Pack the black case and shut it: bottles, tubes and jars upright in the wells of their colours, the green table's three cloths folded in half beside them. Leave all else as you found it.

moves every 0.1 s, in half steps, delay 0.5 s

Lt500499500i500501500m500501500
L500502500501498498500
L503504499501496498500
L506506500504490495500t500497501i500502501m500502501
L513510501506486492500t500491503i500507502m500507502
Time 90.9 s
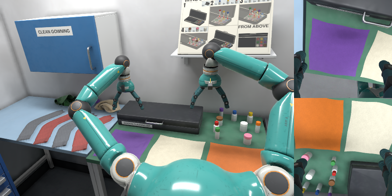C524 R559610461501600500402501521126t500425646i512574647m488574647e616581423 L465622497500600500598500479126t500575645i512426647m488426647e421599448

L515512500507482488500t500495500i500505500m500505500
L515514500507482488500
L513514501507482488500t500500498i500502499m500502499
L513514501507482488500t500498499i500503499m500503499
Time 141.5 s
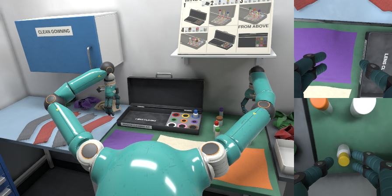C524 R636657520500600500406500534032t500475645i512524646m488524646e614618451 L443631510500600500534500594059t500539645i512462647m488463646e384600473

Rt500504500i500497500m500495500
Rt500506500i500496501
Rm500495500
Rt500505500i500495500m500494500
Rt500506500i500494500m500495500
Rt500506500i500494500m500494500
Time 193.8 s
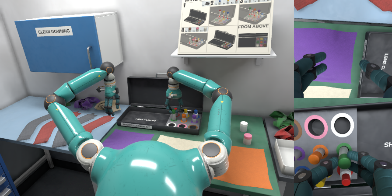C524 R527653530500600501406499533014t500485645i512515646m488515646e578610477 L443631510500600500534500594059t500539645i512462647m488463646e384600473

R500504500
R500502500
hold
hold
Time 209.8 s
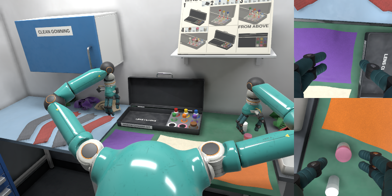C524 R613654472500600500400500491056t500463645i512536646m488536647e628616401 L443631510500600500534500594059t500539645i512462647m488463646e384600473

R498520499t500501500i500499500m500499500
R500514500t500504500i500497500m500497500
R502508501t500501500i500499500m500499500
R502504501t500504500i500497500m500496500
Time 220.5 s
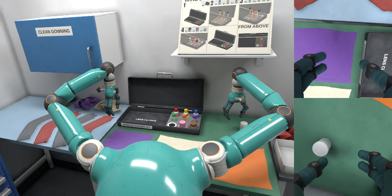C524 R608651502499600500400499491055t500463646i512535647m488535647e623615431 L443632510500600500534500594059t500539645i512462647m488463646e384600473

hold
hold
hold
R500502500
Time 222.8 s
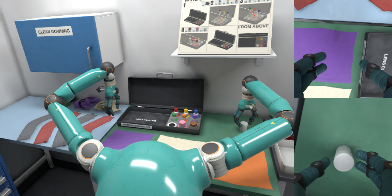C524 R619662501500600500400500491045t500468646i512530647m488530646e625618426 L443631510500600500534500594059t500539645i512462647m488463646e384600473

Rt500501500i500499500m500496500
Rt500503499i500498499m500499500
Rt500506498i500496499m500497499
Rt500510497i500493498m500495498
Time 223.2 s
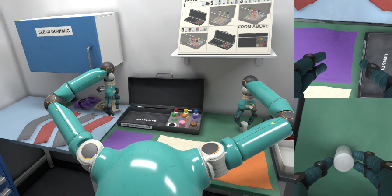C524 R619662501500600500400500491031t500476646i512523647m488524646e625618426 L443631510500600500534500594059t500539645i512462647m488463646e384600473

Rm500494498
Ri500493498m500493498
hold
hold
R500490500
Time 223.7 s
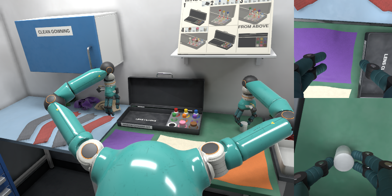C524 R619662501500600500400500491029t500477645i512522647m488524646e625618426 L443631510500600500534500594059t500539645i512462647m488463646e384600473

R500476500
R500454500
R496440500
R480440500
R463452500
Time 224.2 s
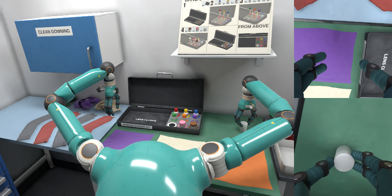C524 R619662501500600500400500491028t500477645i512522646m488524646e625618426 L443631510500600500534500594059t500539645i512462647m488463646e384600473

R446472499
R433490500
R428498500e493490512
R428500500
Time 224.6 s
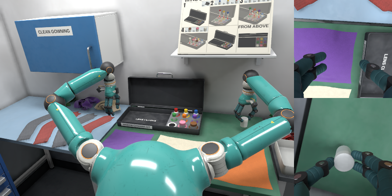C524 R619653501500600500400500491028t500477645i512522646m488524646e624616428 L443631510499600500534500594059t500539645i512462647m488463646e384600473

R428500500
R430500501
R430498501
R428498500
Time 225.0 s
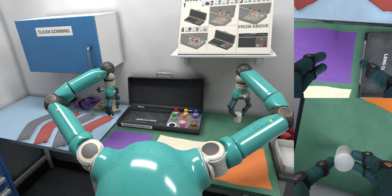C524 R608646500500600500400500491028t500477645i512522646m488524646e623615431 L443631510499600500534500594059t500539645i512462647m488463646e384600473

R430498501
R430498501
R430498501e480490533
R429498503e477488534
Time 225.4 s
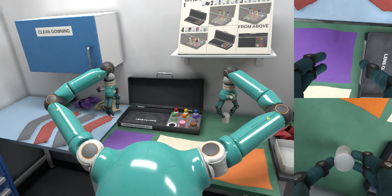C524 R590646500500600500400500491028t500477645i512522646m488524646e620613437 L443631510499600500534500594059t500539645i512462647m488463646e385600473

R430500507e473490538
R431502514e466490544
R434500522499500502500e463492545
R435498525e458492547
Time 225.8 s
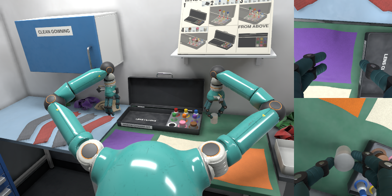C524 R576646500500600500400500491028t500477645i512522646m488524646e617612442 L443631510499600500534500594059t500539645i512462647m488463646e385600473

R435498525e457492545
R433498526e453492545
R434500527e451494544
R434500527e451494540
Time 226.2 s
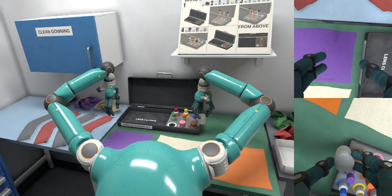C524 R561646502500600500400500491028t500477645i512522646m488524646e611610451 L443632510499600500534500594059t500539645i512462647m488463646e384600473

R435500525
R435502525
R435506525
R440514523
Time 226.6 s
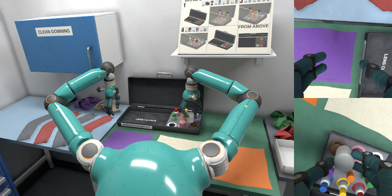C524 R544645508500600500400500491028t500477645i512522646m488524646e599608463 L443631510499600500534500594059t500539645i512462647m488463646e384600473

R463526515
R487534505
R499528502
R500518500e503500499
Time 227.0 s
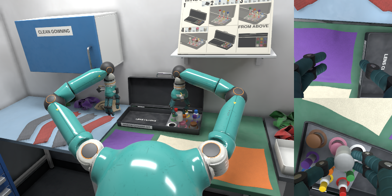C524 R531646513500600500400500491028t500477645i512522646m488524646e590607470 L443631510499600500534500594059t500539645i512462647m488463646e384600473

R500508500
R501502498
hold
hold
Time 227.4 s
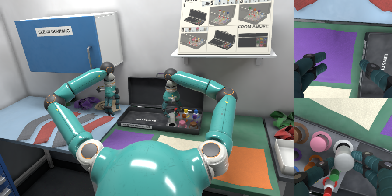C524 R523652516500600500400500491028t500477645i512522646m488524646e583610474 L443631510499600500534500594059t500539645i512462647m488463646e384600473

R500502500
R500504500
R502506501
R502508501
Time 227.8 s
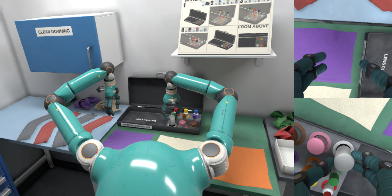C524 R523653516500600500400500491028t500477645i512522646m488524646e584610474 L443631510500600500534500594059t500539645i512462647m488463646e384600473

R500510500
R499512497
R501514498
R500514500
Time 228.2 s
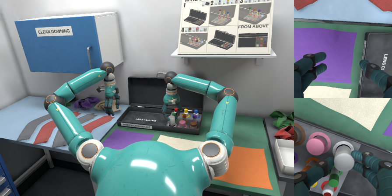C524 R523654516500600500400500491028t500477645i512522646m488524646e584610474 L443631510500600500534500594059t500539645i512462647m488463646e384600473

R500516500
R500516500
R500512500
R500508500
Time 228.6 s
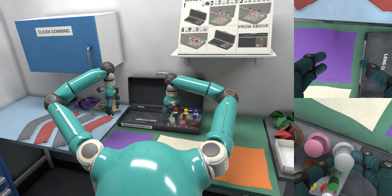C524 R523657516500600500400500491028t500477645i512522646m488524646e585611474 L443631510500600500534500594059t500539645i512462647m488463646e384600473

hold
hold
Rt500506498i500495499m500495499
R500502500t500502500i500498500m500498500
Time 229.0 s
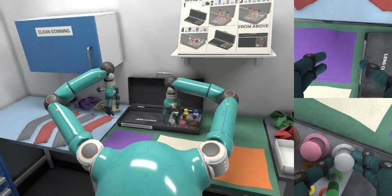C524 R523660516500600500400500491028t500477645i512522646m488524646e585613474 L443631510500600500534500594059t500539645i512462647m488463646e384600473

Rt500499500i500501500m500501500
Rt500498500i500502500m500502500
Rt500497500i500504500m500504500
Rt500496500i500504500m500504500
Rt500494500i500505500m500505500
Ri500504500m500502500
Rm500501500
hold
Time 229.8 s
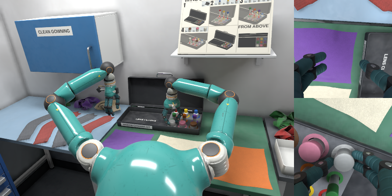C524 R523661516500600500400500491032t500475646i512524647m488525646e585613474 L443631510500600500534500594059t500539645i512462647m488463646e384600473

hold
hold
R500488500 L499502497
R498472499 L497506492500498500500i500501500
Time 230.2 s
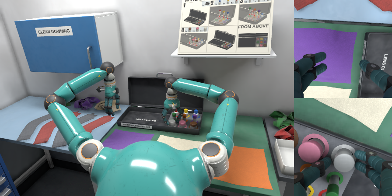C524 R523661516500600500400500491043t500469646i512529647m488530646e585614474 L443631510500600500534500594059t500539645i512462647m488463646e384600473

R493452495502494501500 L493510486500496500500
R488440488502488501500t500499500i500501500m500501500 L493514482500496500500t500499500m500501500
R479454478500480500500 L492516479500496500500
R471478470499472497500e485482500 L490516478500496500500
R467492466499470497500m500501500 L492516479498496499500
R465496464500470500500t500499500i500501500m500501500 L492514479498496499500
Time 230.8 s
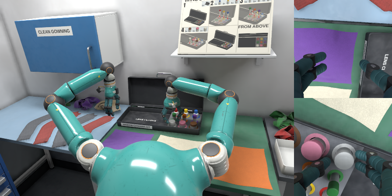C524 R523658516500600500400500491043t500469646i512530647m488530646e585612474 L443632510499600500533500594059t500539645i512462647m488463646e384600472

R467500466500468500500 L492514479500494500500i500501500
R467500466500468500500i500501500m500501500 L492516479500494500500
R465498465498468499500 L489516480500496500500t500496500i500503500m500503500
R467498466497468501500t500499500i500501500m500501500 L489516480500496500500t500500501i500501500m500501500
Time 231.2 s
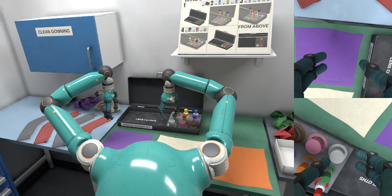C524 R518649511500600501403500476045t500468646i512530647m488530646e582608474 L441635505499600501530500595058t500538645i512463647m488463646e380602470

R467500466499470502500 L492516479498496499500t500496500i500503500m500503500
R468502467500470500500 L492516479498496499500t500499500i500501500m500501500
R466504468500468500500e478494506 L492514479500496500500t500499500
R465506470500468500500 L492514479500494500500
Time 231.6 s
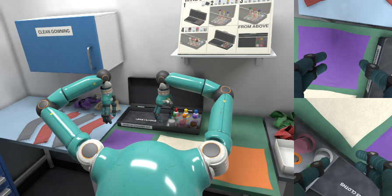C524 R511648504500600501411501454046t500468646i512531647m488531646e579607475 L439639501500600500526500596057t500538645i512463647m488463646e377603467

R465506470500470500500 L492516479500494500500
R467508471500470500500 L492516479500496500500
R467506471500470500500 L491516481500496500500
R467506471500468500500i500501500m500501500 L489516480500496500500t500499500i500501500m500501500
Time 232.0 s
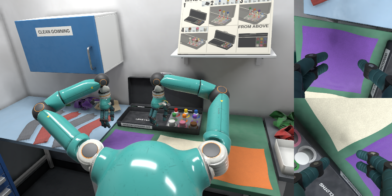C524 R503648495500600500427500431048t500467646i512532647m488532646e573607477 L437643496500600500523500597052t500535645i512465647m488465647e372606463

R465508470500468500500 L490516478500496500500
R464508472500470500500 L492514479498496499500
R466508473500470500500 L492514479498494499500
R469508472500470500500e472498504 L492514479
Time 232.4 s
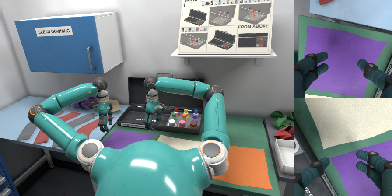C524 R496650489500600500443500418048t500467646i512532647m488532646e569607479 L435646492500600500520500598053t500535646i512465647m488465647e370607460

R472506475500474500500 L493514482500496500500
R478504480500480500500t500499500 L495510487t500499500i500501500
R486502487499486502500 L497506492m500501500
R492502494499492502500 L498504495
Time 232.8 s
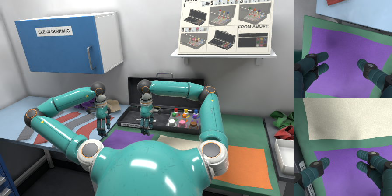C524 R488651482500600500464500407048t500467646i512532647m488532646e562608481 L433649487500600500516500599051t500535646i512466647m488466647e367609456

hold
R498500499
hold
hold
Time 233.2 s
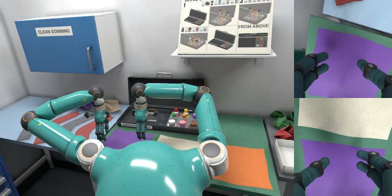C524 R482652477501600500484500401049t500467646i512532647m488532646e556608481 L431652483500600500513500599051t500534646i512466647m488466647e365610453

B500500499
B500504493
B499512482
B499520471
B499526462
B499529457
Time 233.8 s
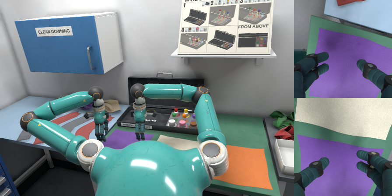C524 R481653476500600500487500401049t500466646i512532647m488532646e555609482 L431653482500600500513500599050t500534646i512467647m488467647e364611453

B500529457
B500527461
B499521469
B499513480
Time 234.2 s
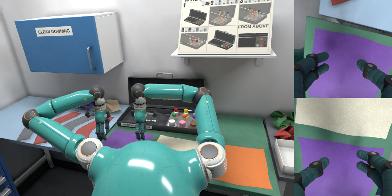C524 R481653477500600500482500402049t500466646i512532647m488532646e555609479 L432653485500600500518500598050t500534646i512467647m488467647e363611459

B500505492
hold
hold
hold
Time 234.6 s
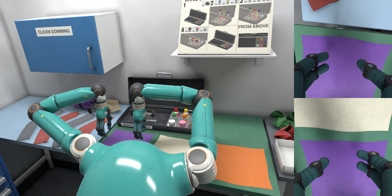C524 R480653479500600500470500405049t500466646i512532647m488532646e554609471 L432653494500600500531500595050t500534646i512467647m488467647e361611476

hold
hold
hold
R500504500 L500504500
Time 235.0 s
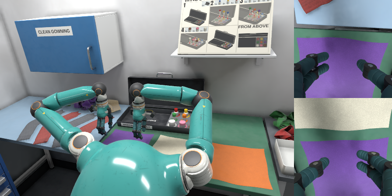C524 R480653479500600500466500406049t500466646i512532647m488532646e553609469 L433653496500600500534500594050t500534646i512467647m488467647e361611481

R498510499 L498510499
R496520498 L496520498
R496528500 L496526500
R494532500498500499500 L496530500498500499500
R494534498 L496530498
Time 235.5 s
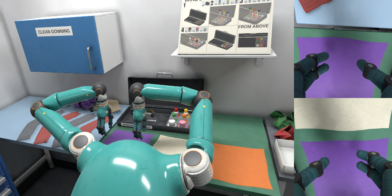C524 R480653479500600500466500406049t500466646i512532647m488532646e554609469 L433653496500600500534500594050t500534646i512467647m488467647e361611481

R494532498 L496530498
R494532500499500502500 L496530498499500502500
R494532500 L496528498
R496530498 L496528498
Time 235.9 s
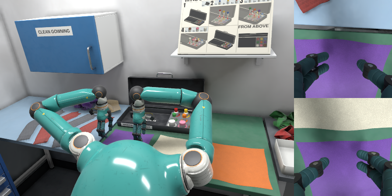C524 R479658479500600500466500406049t500466646i512532647m488532646e553611470 L432657496500600500534500594050t500534646i512467647m488467647e360612480

R498526499 L496524498
R498520499 L498520499
R500514500498500499500 L500514500
R500508500e500500500 L500508500
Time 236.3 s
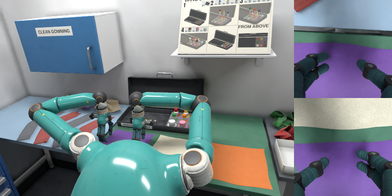C524 R478665479499600499466499406049t500466646i512532647m488532646e553615471 L431664496499600499534501594050t500534646i512467647m488467647e359613479

R500504500e501492498 L500504500498500499500
Re500500500 Lt500501500
hold
hold
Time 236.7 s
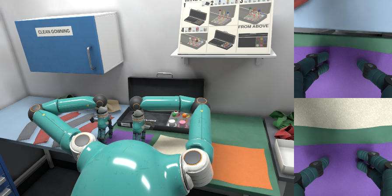C524 R477670478499600499466499406049t500466646i512532647m488532646e553619472 L431669495499600499534501594050t500534646i512467647m488467647e358614479

Rt500501500i500499500m500499500
R500504500t500503500i500498500m500498500 Lt500495499i500504499m500504499
Rt500507499i500495499m500495499 Lt500489498i500509499m500509499
Rt500513497i500490498m500491498 Lt500482495i500515497m500514497
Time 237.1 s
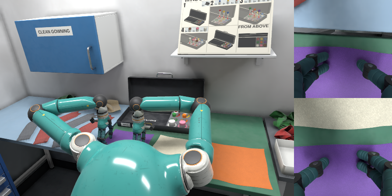C524 R477671478500600498466498406049t500466646i512532647m488532646e552618472 L431669496500600499534501594050t500534645i512466647m488467647e358614479

Rt500517495i500487497m500488497 Lt500482495i500515497m500513497
Rt500512498m500492499 Lt500491498i500512498m500508498
Rt500504500i500495500 Lt500513504i500492502m500491502
Rt500499501i500499501m500499501 Lt500514505i500491503m500490503
Rt500495501i500503501m500502501
Rt500492502i500506501m500506501 Lt500507502i500494501
